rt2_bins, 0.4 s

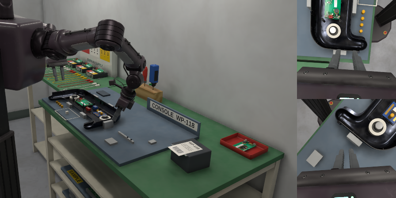R 203 -428 85, -6 42 -90, 99 16 0, 13. L 509 53 131, -20 -28 -94, -81 59 0, 30. Base. Camera -1024 -943 664, 90 26 -34, 29 -95 4

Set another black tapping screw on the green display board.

0 85 70 113 127 129 161 226 128 128 128 128 128 128 184 128 128 128
